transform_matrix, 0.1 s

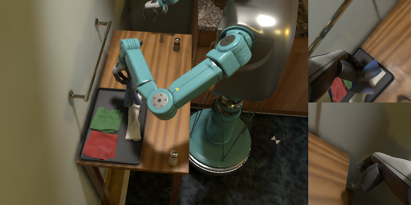R 567 -258 122, 14 -2 -99, 98 -12 14, 45, tips 15 16 124, 21 77 125, 4 77 125. L 474 257 165, -36 -4 -93, -92 -11 37, 0, tips 15 -45 122, 22 -56 125, 4 -55 124. Base. Camera 83 983 1107, 20 -56 -81, -94 -34 0
right matrix: 0.122 0.982 0.142 0.567 0.993 -0.121 -0.016 -0.258 0.001 0.143 -0.990 0.122; gripper: 0.045; thumb: 0.015 0.016 0.124; index: 0.021 0.077 0.125; middle: 0.004 0.077 0.125
left matrix: 0.120 -0.924 -0.363 0.474 -0.993 -0.113 -0.041 0.257 -0.003 0.365 -0.931 0.165; gripper: 0.000; thumb: 0.015 -0.045 0.122; index: 0.022 -0.056 0.125; middle: 0.004 -0.055 0.124
base: 0.000 0.000 0.000

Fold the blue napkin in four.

right thumb: 0.016 0.016 0.124; index: 0.021 0.076 0.125; middle: 0.004 0.076 0.125
left matrix: 0.120 -0.934 -0.337 0.486 -0.993 -0.114 -0.040 0.261 -0.001 0.340 -0.941 0.156; thumb: 0.018 -0.064 0.113; index: 0.020 -0.040 0.118; middle: 0.005 -0.050 0.122
